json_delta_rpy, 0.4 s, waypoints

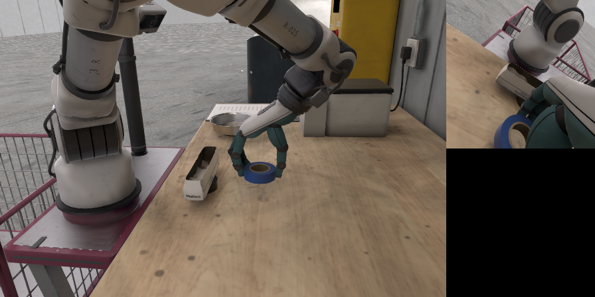R 613 -101 57, 1 0 -100, -100 9 -1, 54, tips 16 12 124, 21 81 125, 4 81 125, -13 75 122. Camera 638 -708 341, -14 92 -37, 99 14 -4

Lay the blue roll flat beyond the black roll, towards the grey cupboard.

{"arm": {"position": {"x": -70.4, "y": -131.3, "z": -0.4}, "rotation": {"roll": -0.2, "pitch": 0.2, "yaw": 0.0}, "grip": 0.41, "thumb": {"thumb_x": 0.5, "thumb_y": 19.7, "thumb_z": -2.7}, "index": {"index_x": -0.8, "index_y": -12.6, "index_z": -1.3}, "middle": {"middle_x": 0.6, "middle_y": -9.8, "middle_z": -2.0}, "ring": {"ring_x": 0.0, "ring_y": -0.1, "ring_z": 0.0}}}
